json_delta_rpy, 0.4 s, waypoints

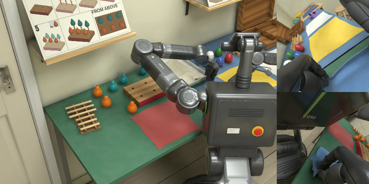R 295 -59 49, 0 0 -100, -60 80 0, 0, tips 15 43 123, 22 52 126, 6 51 125, -13 47 122, -27 49 109. L 448 47 48, 0 0 -100, -59 81 0, 0, tips 14 -37 124, 21 -50 125, 2 -48 125, -13 -47 122, -28 -49 110. Base. Camera -971 414 1083, 78 2 -62, 2 -100 0

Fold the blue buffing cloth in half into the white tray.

{"right": {"position": {"x": -0.8, "y": 1.0, "z": 3.7}, "thumb": {"thumb_x": 5.2, "thumb_y": 32.4, "thumb_z": -18.5}, "index": {"index_x": -2.6, "index_y": -22.3, "index_z": -11.2}, "middle": {"middle_x": -0.4, "middle_y": -10.4, "middle_z": -5.5}, "ring": {"ring_x": 0.0, "ring_y": -0.2, "ring_z": -0.1}, "little": {"little_x": -0.1, "little_y": -0.1, "little_z": 0.0}}, "left": {"position": {"x": -0.9, "y": 1.5, "z": 2.9}, "thumb": {"thumb_x": 6.4, "thumb_y": -39.1, "thumb_z": -20.3}, "index": {"index_x": -2.9, "index_y": 22.9, "index_z": -11.3}, "middle": {"middle_x": 2.9, "middle_y": 10.3, "middle_z": -5.4}, "ring": {"ring_x": 0.0, "ring_y": 0.5, "ring_z": 0.0}, "little": {"little_x": 0.1, "little_y": 0.0, "little_z": 0.0}}}
